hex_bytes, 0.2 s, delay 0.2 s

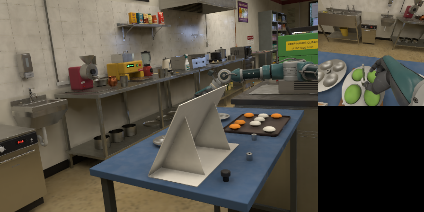R 171 327 1452, -37 85 -37, -70 0 71, 20, tips 15 22 124, 15 71 125, 6 43 74, -10 40 66, -21 39 60. Base. Camera 440, -2 20 98, 100 9 0

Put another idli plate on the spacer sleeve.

8008008008008008004FC81070E7DD8108DA7E0800800800800800800800800800800800800
